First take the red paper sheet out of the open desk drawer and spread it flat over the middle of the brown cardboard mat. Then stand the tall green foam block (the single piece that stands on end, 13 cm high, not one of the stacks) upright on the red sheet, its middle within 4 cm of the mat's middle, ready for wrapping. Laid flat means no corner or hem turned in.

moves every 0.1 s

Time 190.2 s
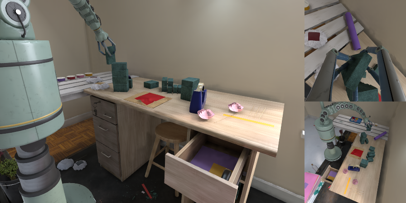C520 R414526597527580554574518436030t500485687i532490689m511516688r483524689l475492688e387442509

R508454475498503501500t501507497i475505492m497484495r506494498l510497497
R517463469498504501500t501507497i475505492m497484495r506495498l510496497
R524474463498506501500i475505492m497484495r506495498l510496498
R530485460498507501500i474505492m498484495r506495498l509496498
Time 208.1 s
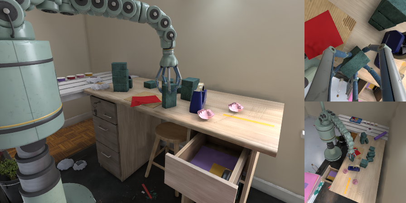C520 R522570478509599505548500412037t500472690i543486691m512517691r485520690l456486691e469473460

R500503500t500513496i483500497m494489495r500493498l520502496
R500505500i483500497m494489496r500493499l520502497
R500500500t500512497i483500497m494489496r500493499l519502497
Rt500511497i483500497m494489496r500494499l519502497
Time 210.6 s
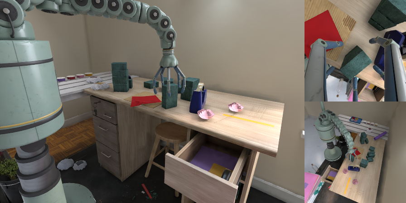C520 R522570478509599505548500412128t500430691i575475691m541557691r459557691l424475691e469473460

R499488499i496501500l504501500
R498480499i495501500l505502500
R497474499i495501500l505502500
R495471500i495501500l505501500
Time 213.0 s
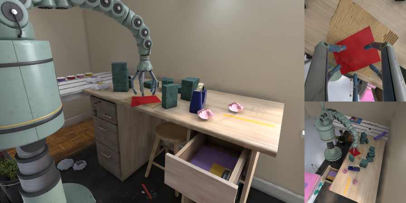C520 R486581502500600500547500412099t500444691i553483691m533545691r467545691l447483691e451469480

hold
hold
R500508500
R500515501
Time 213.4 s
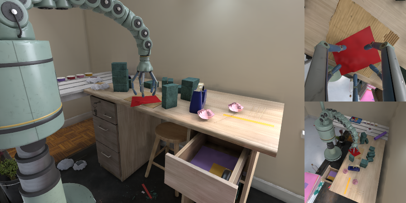C520 R486583502500600500547500412099t500444691i553483691m533545691r467545691l447483691e451470481

R500518501
R499518500
R498518499
R499515500
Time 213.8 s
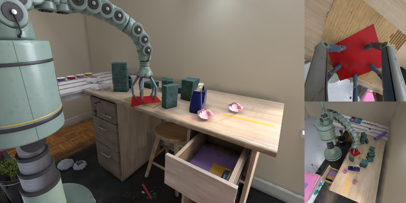C520 R485590503500600500547500412099t500444691i553483691m533545691r467545691l447483691e451478481

R500508500
R501503500
hold
hold
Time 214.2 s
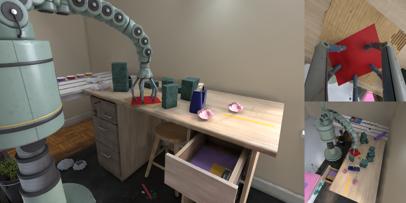C520 R485592503500600500547500412099t500444691i553483691m533545691r467545691l447483691e451480482

hold
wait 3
R500501500
R500502500
R500502500
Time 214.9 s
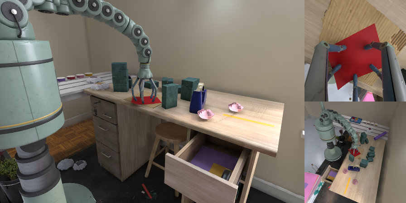C520 R485592503500600500547500412099t500444691i553483691m533545691r467545691l447483691e451480482

R500502501500499500500
R501502502500497500500
R502502503500494500500i501500501
R503502504500492500500
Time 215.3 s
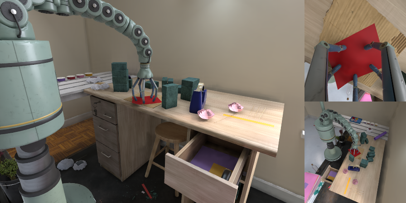C520 R486592504500600500552500415099t500444691i553483691m533545691r467545691l446483691e451481482

R503502505500491500500l500500501
R502502505500491500500
R503502505500491500500
R504502505500490500500i502499500
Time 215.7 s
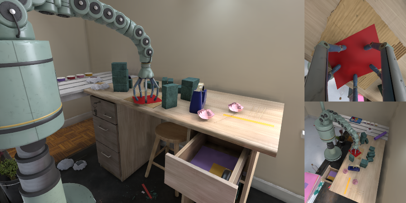C520 R487592506500600500563500422099t500444691i552483691m533545691r467545691l445482692e452482482

R504502506500489500500i503499500
R503502507500489500500l502501500
R504502506500490500500i504499500
R504502505500490500500
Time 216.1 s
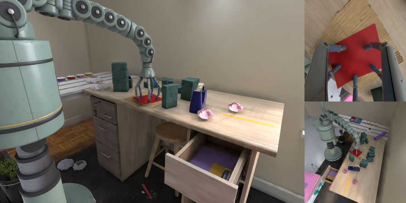C520 R489592508500600500574500433099t500444691i553483691m533545691r467545691l446483692e453485483

R503502505500490500500
R503502505500490500500
R503502506500490500500i504499501
R503502506500491500500
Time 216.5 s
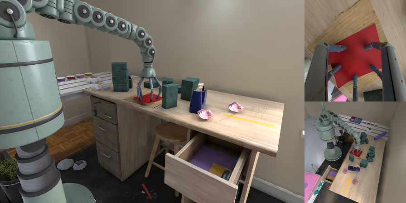C520 R491592511500600500583500444100t500444691i554482691m533545691r467545691l447483692e453489483

R502502504500492500500
R502502504500493500500
R501502504500495500500
R500502502500497500500
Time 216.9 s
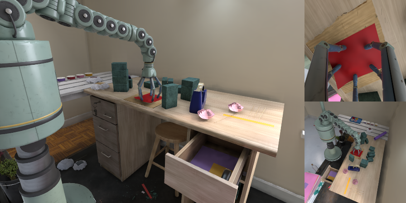C520 R491592512500600500587500451100t500444691i554482692m533545691r467545691l447483691e454493482

hold
Ri502499500
hold
R500499500
R500495500
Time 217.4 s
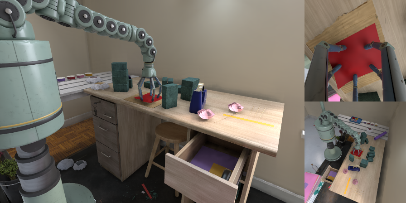C520 R492592512500600500587500452100t500444691i555482692m533545691r467545691l447483691e454493482

R499490500i500500501e503484502
R499484500i498501500l499500500e506476500
R500481500
R501480500
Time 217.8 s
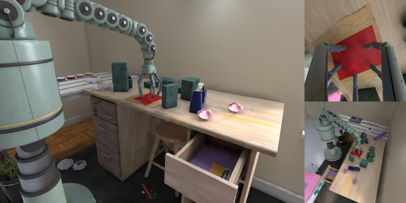C520 R491586512501600500588500452100t500444691i554482692m533545691r467545691l447483692e455484483

R500482500
R500490499
hold
hold
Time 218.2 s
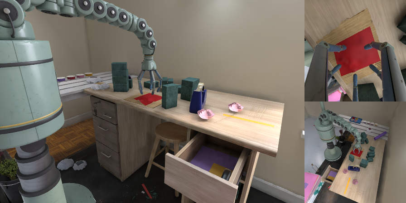C520 R491581512500600500588500452100t500444691i554483692m533545691r467545691l447483692e455479483

hold
hold
R501488498500503500500t500494500i505498500m503505500r497505500l495498500
R501475496501506499500t500489500i510497500m507509500r493509500l489497500
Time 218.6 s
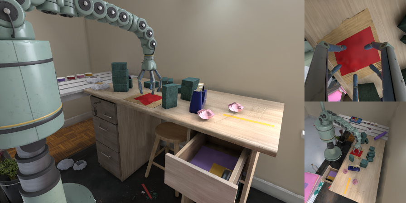C520 R492580512500600500587500450102t500443691i555482692m534546691r466546691l446482692e455477482

R501463494501508499500t500489500i511496500m507509500r493509500l489496500
R503459493501509499500
R505457490501511500500
R507458487501512500500
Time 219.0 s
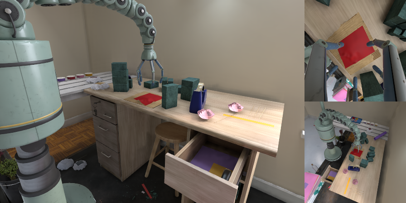C520 R493563509503600503579500439124t500432691i565479692m540555691r460555691l435479692e455459479

R514463480501513499500
R521472472501514499500
R527481466501515499500
R531489464501515499500
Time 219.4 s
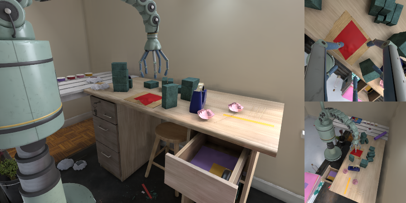C520 R501551498505600505566500424124t500432691i565479692m540555691r460555691l435479692e457448470

R531494463501514499500
R531496463501514499500
R527498469501511499500
R523500475501508498500
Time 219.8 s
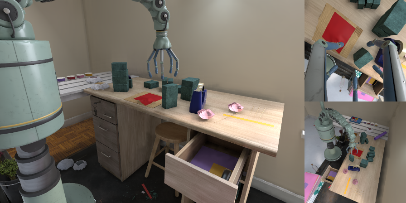C520 R512549485507600505551501414124t500432691i565479692m540555691r460555691l435479692e464450461

R518502481
R514505486500502499500
R509505492
hold
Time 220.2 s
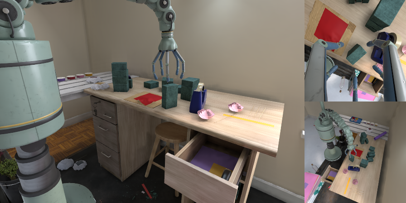C520 R520550477508599506546501411124t500432691i565479692m540555691r460555691l435479692e467454457

hold
hold
hold
R501507501499496500500
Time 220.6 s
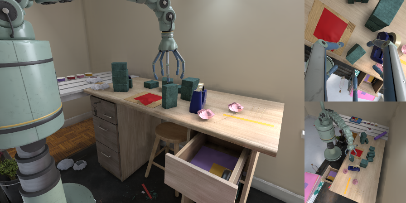C520 R520550477509599506546501411124t500432691i565479692m540555691r460555691l435479692e467453457

R502515502499493500500
R503521502499491500500
R502524502500492500500
R502528502500494499500
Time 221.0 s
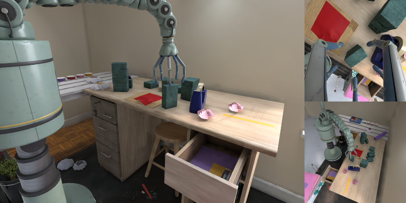C520 R521558478508600505556500417124t500432691i565479692m540555691r460555691l435479692e469461458

R504528502
R503525502
R502523501
R500513501
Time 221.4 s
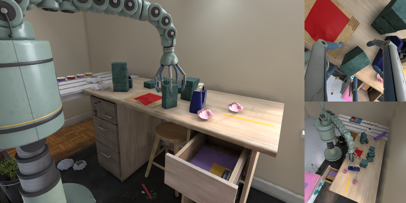C520 R522569479508600505558500418124t500432691i565479692m540555691r460555691l435479692e470471459

R500504500
hold
Rt500507500i498501500m498497500r502497500l502501500
Rt500513500i493502500m495493500r505493500l508502500
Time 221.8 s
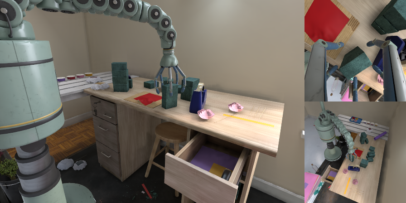C520 R522570479509599506558500418122t500433691i565479692m540555691r460555691l435479692e470472459

Rt500514500i489504500m493490500r508490500l511504500
Rt500507500i489504500m493490500r507490500l511504500
Ri489504500m493490500r507490500l511504500
Rt500501500i489504500m493490500r507490500l511504500
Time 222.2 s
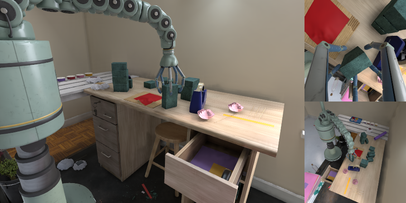C520 R522570479509599506558500418094t500446692i552483692m531543691r469543691l448483692e470472459

Rt500505500i489504500m493490500r507490500l511504500
Rt500510500i488504500m493490500r507491500l511504500
Rt500512500i500500499m493491500r507491500l499500500
Rt500512500i501500499m493491500r507491500
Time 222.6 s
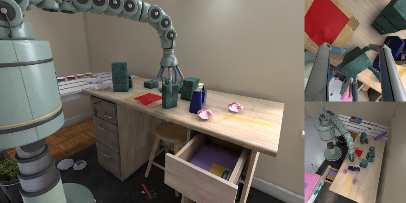C520 R522570479509599506558500418067t500456692i546485692m522530691r478531691l455485692e470472459

Rt500512500m493491500r507491500l499500499
Rt500512500m501501500r507491500
Rt500512500m503504500r507491500
Rt500512500r507491500
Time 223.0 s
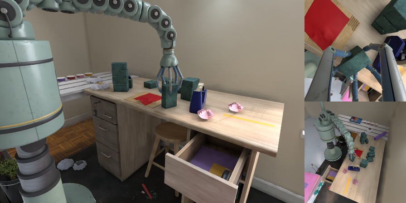C520 R522570479509599506558500418048t500469692i547485691m520527691r485521692l453485691e470472459

Rt500503499i494502500m495493499r503496498l505502500
Rt500506496i486505498m490486496r508490494l513504498
Rt500511494i479507496m486481494r512484491l519506496
Rt500512496m491488496r511485493l518506497
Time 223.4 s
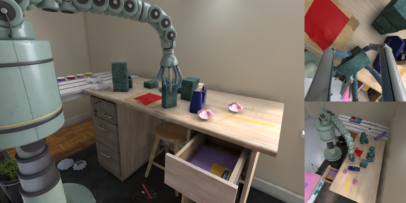C520 R522570479509599506558500418039t500471691i546485691m515520690r486519691l456486691e470472459

Rm493491497r510487495
Rr509489495
Rm495493498r508489496
Rl517505497
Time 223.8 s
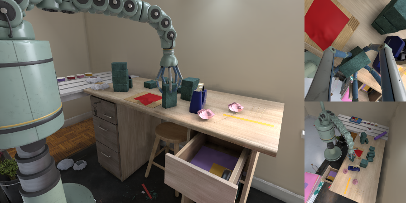C520 R522570479509599506558500418037t500472691i545485691m514519690r487518690l456486691e470472459

hold
Ri481505497m495492497l517504497
Ri481505497m495492497l517504497
Ri481505497m496492497l517504497
R499495500i481505497m496492497l517503497
R498486501i481504497m496492497l517503497
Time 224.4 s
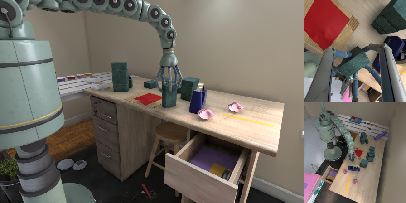C520 R522569479509599506558500418036t500472691i544486691m514519690r487518690l457486691e470471459

R494481507500502500500i481504496m496492497l517503497
R488481516500505500500i481504496m496492497r507488495l517503497
R481486525500508501500i481504497m496492498r507488496l517503497
R474492532500509501500i481503497m497492497r507488495l517502497
